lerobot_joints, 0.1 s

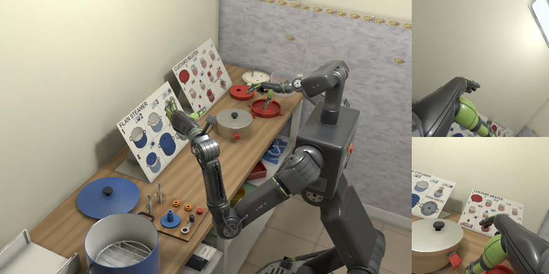R joints -9 49 31 96 92 -48 -20, 478 -478 126, 50 38 -77, 85 -8 52, 96, tips 15 -9 124, 24 102 125, 6 103 125, -10 40 66, -21 39 60. L joints 45 39 18 117 78 -68 74, 464 264 500, 33 -94 0, -92 -32 -24, 96, tips 15 12 123, 21 -106 124, 4 -106 125, -13 -107 122, -28 -104 102. Torso joints 441. Base. Camera -245 1531 1400, 36 -73 -58, -89 -45 1
{"right_j1.pos": -8.8, "right_j2.pos": 48.8, "right_j3.pos": 31.3, "right_j4.pos": 95.8, "right_j5.pos": 91.6, "right_j6.pos": -48.2, "right_j7.pos": -19.8, "right_grip.pos": 100, "right_thumb_x.pos": 14.7, "right_thumb_y.pos": -8.6, "right_thumb_z.pos": 123.8, "right_index_x.pos": 24.1, "right_index_y.pos": 102.2, "right_index_z.pos": 125.4, "right_middle_x.pos": 6.2, "right_middle_y.pos": 102.6, "right_middle_z.pos": 125.3, "right_ring_x.pos": -10.0, "right_ring_y.pos": 40.2, "right_ring_z.pos": 65.9, "right_little_x.pos": -21.4, "right_little_y.pos": 39.0, "right_little_z.pos": 59.6, "left_j1.pos": 44.6, "left_j2.pos": 39.2, "left_j3.pos": 18.1, "left_j4.pos": 117.1, "left_j5.pos": 77.7, "left_j6.pos": -68.3, "left_j7.pos": 74.0, "left_grip.pos": 100, "left_thumb_x.pos": 15.0, "left_thumb_y.pos": 12.0, "left_thumb_z.pos": 123.1, "left_index_x.pos": 21.1, "left_index_y.pos": -105.6, "left_index_z.pos": 124.2, "left_middle_x.pos": 4.0, "left_middle_y.pos": -106.2, "left_middle_z.pos": 125.3, "left_ring_x.pos": -12.6, "left_ring_y.pos": -106.9, "left_ring_z.pos": 121.5, "left_little_x.pos": -28.1, "left_little_y.pos": -104.4, "left_little_z.pos": 102.2, "t1.pos": 440.9, "forward.pos": 0.0, "left.pos": 0.0, "turn_left.pos": 0.0}

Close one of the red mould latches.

{"right_j1.pos": -7.6, "right_j2.pos": 47.4, "right_j3.pos": 29.1, "right_j4.pos": 94.3, "right_j5.pos": 91.2, "right_j6.pos": -47.2, "right_j7.pos": -21.8, "right_grip.pos": 100, "right_thumb_x.pos": 14.8, "right_thumb_y.pos": -8.0, "right_thumb_z.pos": 124.3, "right_index_x.pos": 24.0, "right_index_y.pos": 102.2, "right_index_z.pos": 125.4, "right_middle_x.pos": 6.1, "right_middle_y.pos": 102.7, "right_middle_z.pos": 124.9, "right_ring_x.pos": -10.0, "right_ring_y.pos": 40.2, "right_ring_z.pos": 65.7, "right_little_x.pos": -20.7, "right_little_y.pos": 39.0, "right_little_z.pos": 58.8, "left_j1.pos": 44.6, "left_j2.pos": 39.2, "left_j3.pos": 18.1, "left_j4.pos": 117.0, "left_j5.pos": 77.7, "left_j6.pos": -68.3, "left_j7.pos": 74.0, "left_grip.pos": 100, "left_thumb_x.pos": 15.0, "left_thumb_y.pos": 11.9, "left_thumb_z.pos": 123.1, "left_index_x.pos": 21.1, "left_index_y.pos": -105.6, "left_index_z.pos": 124.2, "left_middle_x.pos": 4.0, "left_middle_y.pos": -106.2, "left_middle_z.pos": 125.3, "left_ring_x.pos": -12.6, "left_ring_y.pos": -106.9, "left_ring_z.pos": 121.5, "left_little_x.pos": -28.2, "left_little_y.pos": -104.4, "left_little_z.pos": 102.2, "t1.pos": 440.8, "forward.pos": -0.1, "left.pos": -0.2, "turn_left.pos": 0.0}
